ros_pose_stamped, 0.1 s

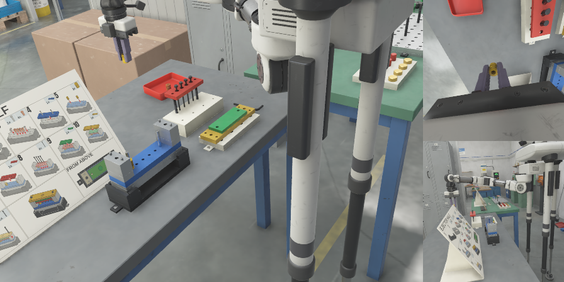R 824 -60 218, 0 0 -100, -100 0 0, 17. Base. Camera -157 702 698, 55 -62 -56, -79 -61 -10
pose: {position: {x: 0.8240, y: -0.0596, z: 0.2179}, orientation: {x: -0.709, y: 0.706, z: -0.002, w: 0.002}}
gripper: {position: 0.0168}
base: {forward: 0.0000, left: 0.0000, turn_left: 0.000}

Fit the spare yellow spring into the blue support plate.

pose: {position: {x: 0.7755, y: -0.0304, z: 0.2338}, orientation: {x: -0.708, y: 0.706, z: 0.002, w: 0.001}}
gripper: {position: 0.0000}
base: {forward: -0.0001, left: 0.0000, turn_left: 0.000}
